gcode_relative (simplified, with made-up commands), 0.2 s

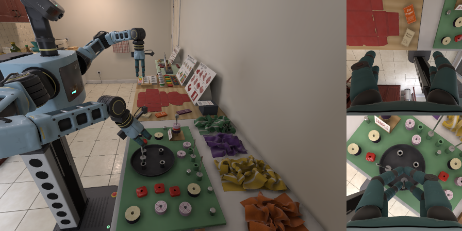R 423 -228 1024, 41 30 -86, 60 -80 0, 0, tips 19 -7 130, 19 6 130, -19 8 131, -19 -10 131. L 402 304 1170, 0 0 -100, 0 -100 0, 112, tips 19 66 131, 19 -66 131, -19 -66 131, -19 66 131. Base. Camera 455 -787 1444, 13 87 -48, 99 -14 2

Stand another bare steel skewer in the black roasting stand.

G4 P0
